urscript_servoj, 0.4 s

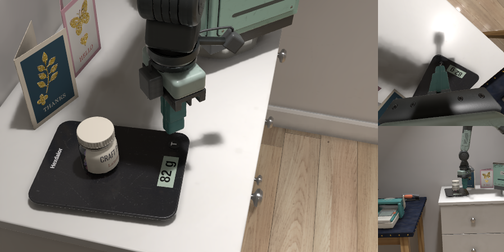R joints -50 46 -1 125 4 9 45, 246 254 69, 0 -1 -100, 0 100 -1, 0. Camera 516 720 608, -38 -59 -71, -85 52 2
servoj([-0.8716, 0.8041, -0.0176, 2.1794, 0.0679, 0.1646, 0.7937])
rq_move(255)

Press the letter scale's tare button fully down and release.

servoj([-0.8662, 0.8542, -0.0111, 2.1670, 0.0706, 0.1240, 0.7897])
